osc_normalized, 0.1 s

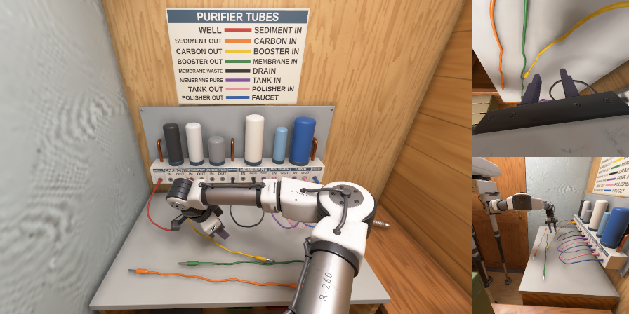R 718 46 104, 26 -40 -88, 86 51 2, 38. Base. Head 0 28. Camera 261 0 619, 88 0 -47, 0 -100 0

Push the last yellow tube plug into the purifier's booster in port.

[-0.084, -0.121, -0.053, 0.025, 0.007, -0.180, 0.31, 0.000, 0.000, 0.000, 0.000, 0.000]
